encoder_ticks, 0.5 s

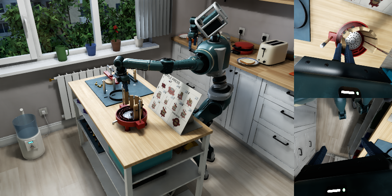R joints 127 48 -82 131 -47 99 -92, 249 -151 360, -1 0 -100, -1 100 0, 110. L joints 114 68 -116 51 -74 101 -138, 434 594 232, -9 -15 -98, -86 50 0, 11. Torso joints 378. Base. Camera -440 1808 1000, 44 -75 -49, -87 -50 -1
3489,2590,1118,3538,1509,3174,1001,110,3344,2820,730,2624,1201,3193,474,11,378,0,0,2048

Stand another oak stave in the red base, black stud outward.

3489,2590,1118,3538,1509,3174,1001,110,3308,2831,732,2639,1209,3154,475,0,378,0,0,2048
